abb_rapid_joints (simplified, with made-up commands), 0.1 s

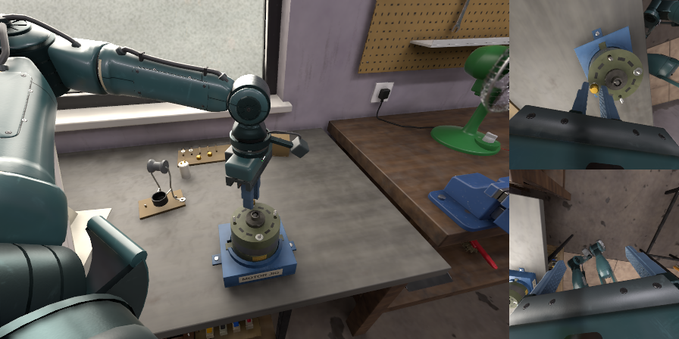R joints 109 65 -84 122 -71 105 -98, 351 -261 233, 1 0 -100, -37 -93 0, 110. L joints 125 57 -124 122 104 -78 159, 378 240 139, 0 0 -100, -98 -20 0, 21. Torso joints 383. Base. Camera 101 48 474, 66 44 -61, 55 -83 0
T_ROB_R: MoveAbsJ [109.1,65.1,-84.4,122.3,-70.7,104.5,-98.0], v10, fine, tool0;
T_ROB_R: g_MoveTo 110.0;
T_ROB_L: MoveAbsJ [125.3,57.0,-123.6,122.2,104.2,-77.9,159.5], v10, fine, tool0;
T_ROB_L: g_MoveTo 20.6;
Set_torso [382.9];
Set_base [0.0,0.0,0.0];

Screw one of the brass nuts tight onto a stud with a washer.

T_ROB_L: MoveAbsJ [123.1,57.7,-120.9,122.1,103.4,-79.3,131.2], v150, fine, tool0;
T_ROB_L: g_MoveTo 0.0;
